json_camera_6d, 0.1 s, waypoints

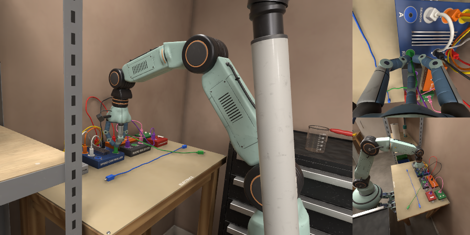R -235 99 919, -15 96 24, -46 -29 84, 6, tips 0 -10 147, 10 6 147, -9 6 147. Base. Camera 356, 8 -98 -19
{"arm": {"position": [-0.235, 0.099, 0.919], "rotation": [-0.876, -0.017, -0.481, -0.457, -0.286, 0.842], "gripper": 0.006, "thumb": [0.000, -0.010, 0.147], "index": [0.010, 0.006, 0.147], "middle": [-0.009, 0.006, 0.147]}, "base": [0.000, 0.000, 0.000]}

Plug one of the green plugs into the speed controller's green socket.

{"arm": {"position": [-0.237, 0.114, 0.922], "rotation": [-0.877, -0.016, -0.481, -0.457, -0.282, 0.844], "gripper": 0.004, "thumb": [0.000, -0.010, 0.147], "index": [0.009, 0.005, 0.147], "middle": [-0.008, 0.005, 0.146]}, "base": [-0.001, 0.001, 0.000]}
